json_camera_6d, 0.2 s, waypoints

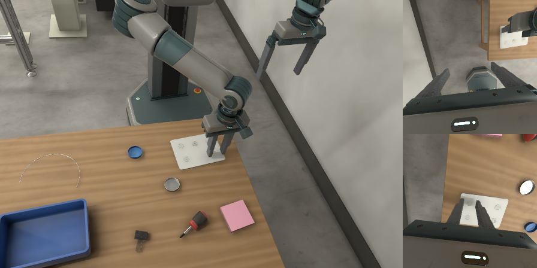R 49 55 920, -15 62 77, -93 17 -31, 36. L 245 -194 887, -14 61 78, -94 17 -31, 128. Camera 773, 14 -62 -78
{"right": {"position": [0.049, 0.055, 0.920], "rotation": [0.323, 0.770, -0.550, -0.935, 0.168, -0.314], "gripper": 0.036}, "left": {"position": [0.245, -0.194, 0.887], "rotation": [0.325, 0.770, -0.549, -0.935, 0.174, -0.309], "gripper": 0.128}}

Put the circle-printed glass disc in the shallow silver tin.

{"right": {"position": [0.051, 0.058, 0.923], "rotation": [0.323, 0.769, -0.551, -0.936, 0.173, -0.308], "gripper": 0.036}, "left": {"position": [0.244, -0.195, 0.886], "rotation": [0.325, 0.770, -0.550, -0.935, 0.174, -0.309], "gripper": 0.128}}
